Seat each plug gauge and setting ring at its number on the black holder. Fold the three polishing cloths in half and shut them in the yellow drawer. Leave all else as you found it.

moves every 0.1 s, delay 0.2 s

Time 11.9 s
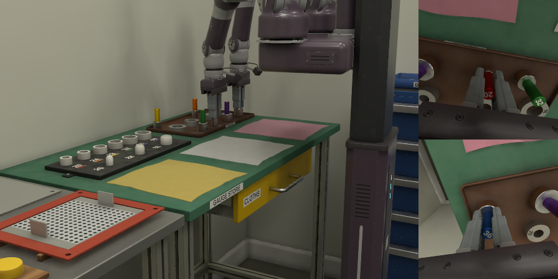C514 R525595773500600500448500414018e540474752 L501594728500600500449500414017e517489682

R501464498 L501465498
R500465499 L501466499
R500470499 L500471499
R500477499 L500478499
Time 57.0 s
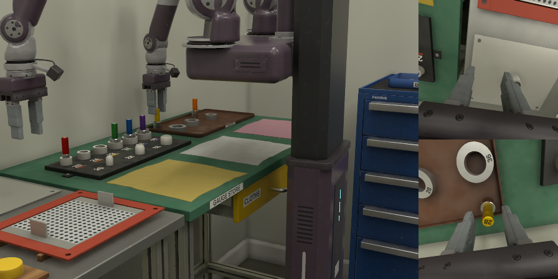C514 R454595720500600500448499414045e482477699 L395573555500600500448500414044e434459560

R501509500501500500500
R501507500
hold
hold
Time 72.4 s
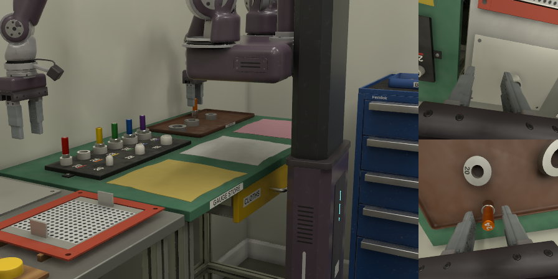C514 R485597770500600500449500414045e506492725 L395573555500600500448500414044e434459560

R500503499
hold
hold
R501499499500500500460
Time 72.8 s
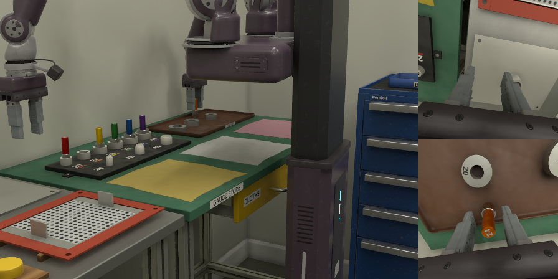C514 R485600770500600500449500414045e506494725 L395573555500600500448500414044e434459560

R501499499500500500460
R501499500500500500460
hold
hold
hold
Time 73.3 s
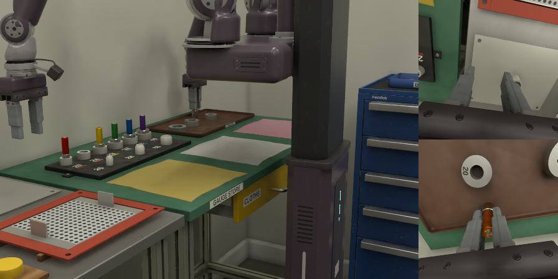C514 R485600770500600500449500414017e506494725 L395573555500600500448500414044e434459560

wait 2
R500496499
R500493499
R501489499
R501484499
R501479499
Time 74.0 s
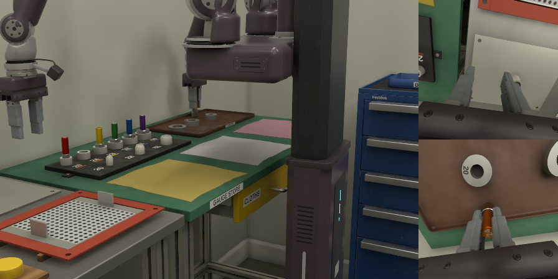C514 R484598770500600500449500414017e506491724 L395573555500600500448500414044e434459560

R501474499
R501471498
R500468497
R496468491
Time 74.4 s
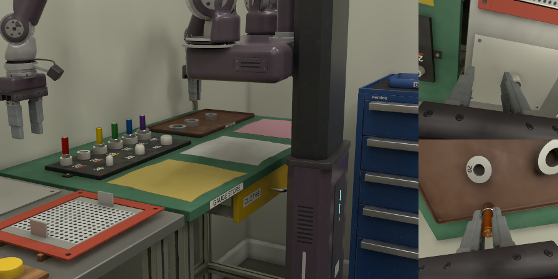C514 R485589770500600501449500414017e506483723 L395573555500600500448500414044e434459560

R492471482
R487482471
R483492462
R480498458
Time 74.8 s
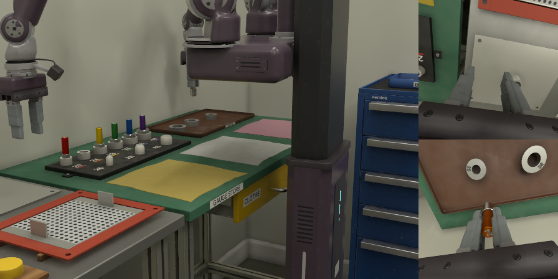C514 R482576765500600501449501414017e505471717 L395573555500600500448500414044e434459561

R479499458
R479499457
R480499456
R480500456
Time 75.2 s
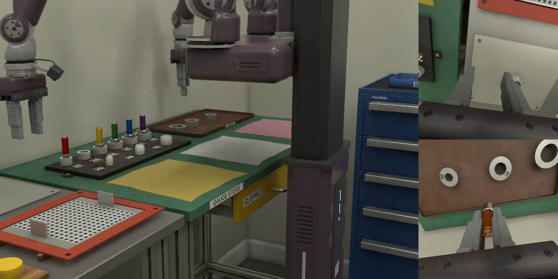C514 R472576745500600501449501414017e498465708 L395573555500600500448500414044e434459561

R480500456
R480499456
R479499456
R480500457
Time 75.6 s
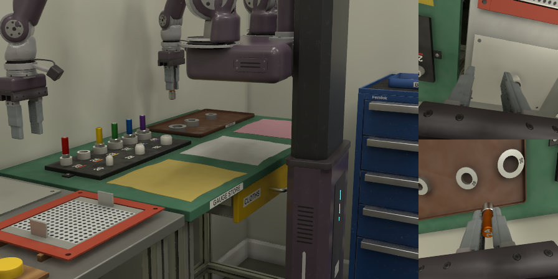C514 R462576726500600501449501414017e492461698 L395573555500600500448500414044e434459561

R479499457
R479499456
R479500457
R480500457
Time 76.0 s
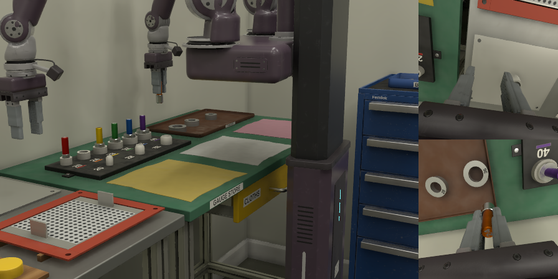C514 R453576707501600501449501414017e485459687 L395573555500600500448500414044e434459561

R480499456
R480499456
R479500456498500501500
R479500457
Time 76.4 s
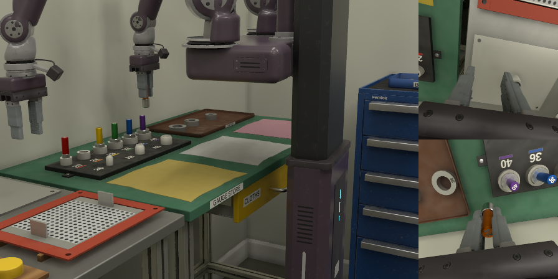C514 R445576691501600501449502414017e479460675 L395573555500600500448500414044e434459561

R479499457499500500500
R480499457
R480499457
R479499457
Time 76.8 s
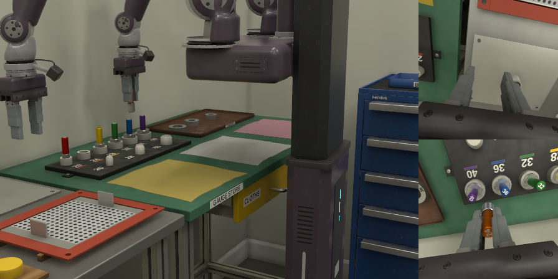C514 R435576672501600501448501414017e474462664 L395573555500600500448500414044e434459561

R480500457
R480500457
R479499458
R480499458
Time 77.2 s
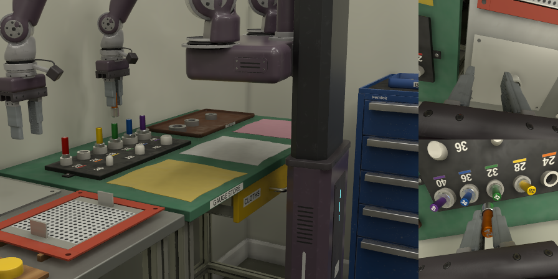C514 R425576651501600501448501414017e470466652 L395573555500600500448500414044e434459561

R481499459
R482500461499500501500
R483501465
R487508471
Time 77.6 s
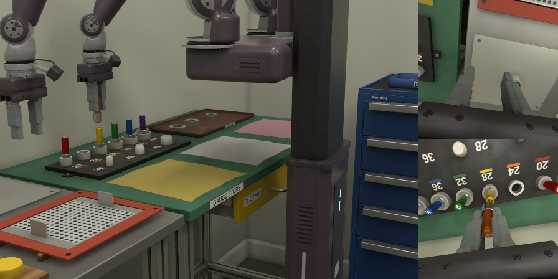C514 R416576633501600501448501414017e467472642 L395573555500600500448500414044e434459561

R490516478
R495522488
R498523496
R500520500
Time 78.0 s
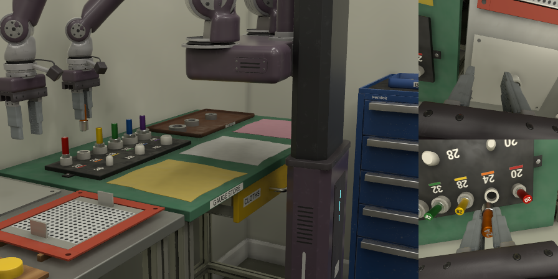C514 R411581624501600501448501414017e464482637 L395573555500600500448500414044e434459561

R501515501
R502510501
R502505500
hold
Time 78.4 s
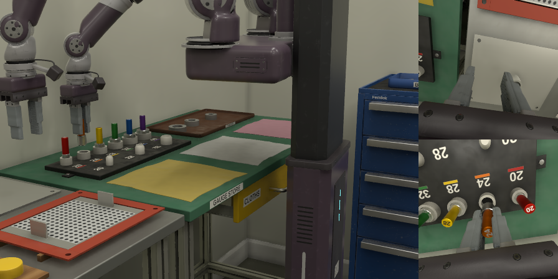C514 R411590624500600500448500414017e463489637 L395573555500600500448500414044e434459561

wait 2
R501499501
hold
R502501501
R503503501
